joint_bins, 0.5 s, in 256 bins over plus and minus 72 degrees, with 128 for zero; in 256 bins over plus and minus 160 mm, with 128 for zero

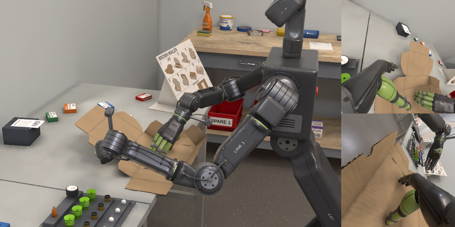R joints 49 30 -70 106 48 -52 -23, 458 6 864, 39 0 -92, 9 100 4, 96, tips 14 -15 122, 21 105 124, 4 106 126, -13 107 122, -28 104 102. L joints 35 30 2 76 78 -88 33, 549 244 987, -20 -89 -40, -93 5 36, 96, tips 15 12 123, 21 -106 124, 4 -106 125, -12 -107 122, -28 -105 102. Torso joints 449. Base. Camera -28 1659 1704, 25 -90 -36, -96 -27 1

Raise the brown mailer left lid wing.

128 128 128 128 128 128 128 236 128 130 128 128 126 128 128 128 128 128 128 128 128 128 128 130 125 129 121 125 128 158 255 128 128 128 128 128 128 128 128 128 128 128 128 128 128 128 128 128 128 128
